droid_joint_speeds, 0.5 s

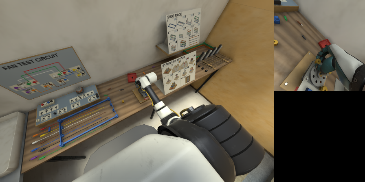R joints 8 16 98 20 -68 -7, 487 -301 893, 0 0 -100, 99 15 0, 16, tips 14 32 124, 24 63 125, 6 63 125, -10 42 57, -22 41 52. Torso joints 459. Base. Head -29 55. Camera 54 -37 1553, 50 -28 -82, -49 -87 0

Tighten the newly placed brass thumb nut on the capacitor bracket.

[0.53, 0.25, -0.68, 1.20, -0.70, -2.04, 0.78, 0.001, -0.005, 0.000, 0.001, 0.002, 0.000, 0.000, 0.001, 0.000, 0.000, -0.002, 0.004, 0.000, 0.000, 0.002, 0.000, 0.000, 0.000, 0.000, 0.00, 0.00]
